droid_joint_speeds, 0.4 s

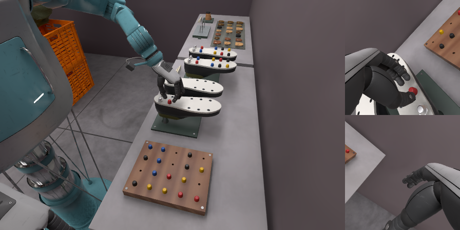R joints 29 34 -29 137 24 -107 46, 407 -197 240, 0 0 -100, 100 0 0, 96, tips 15 -12 123, 21 106 124, 4 106 125. L joints 18 69 -38 124 31 -59 54, 413 325 137, 0 0 -100, -100 1 0, 23, tips 15 -27 124, 24 -66 126, 7 -66 125. Torso joints 401. Base. Camera 627 -218 586, -26 68 -68, 94 34 -1

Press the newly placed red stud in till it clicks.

[0.00, 0.00, 0.00, 0.00, 0.00, 0.00, 0.00, 0.00, 0.000, 0.000, 0.000, 0.000, 0.000, 0.000, 0.000, 0.000, 0.000, 0.08, -0.13, -0.03, -0.18, 0.02, 0.02, -0.13, 0.76, 0.000, 0.000, 0.000, 0.000, 0.000, 0.000, 0.000, 0.000, 0.000, 0.000, 0.000, 0.000, 0.000]
